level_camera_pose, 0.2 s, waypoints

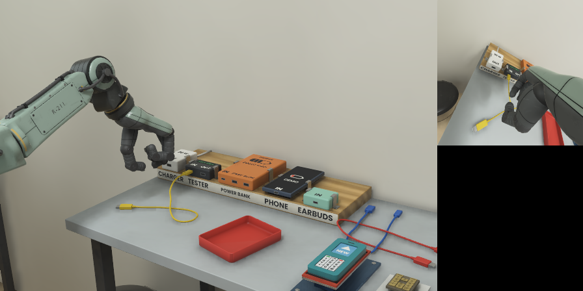R -170 460 1202, -1 100 -4, 82 3 57, 6, tips 22 38 129, 24 74 131, 8 53 89, -13 48 80. Base. Camera 543, -1 32 95, 100 3 0
R458615550499600496582503557006t500500500i500500500m500500500r500500500 B500500500

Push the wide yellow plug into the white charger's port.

R456615549500600497564502576007t500499500i500501500r500499499
